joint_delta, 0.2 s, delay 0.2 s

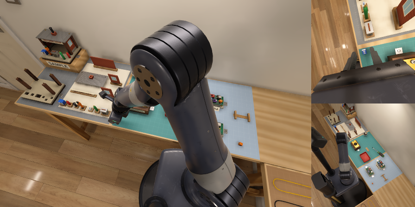R joints -60 41 102 -137 -21 -71, 248 439 60, -3 43 -90, 100 6 -1, 42. Torso joints 547. Base. Head 14 60. Camera 5 171 706, 49 12 -86, 24 -97 0

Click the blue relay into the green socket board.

R498548494592530399483 B500500500
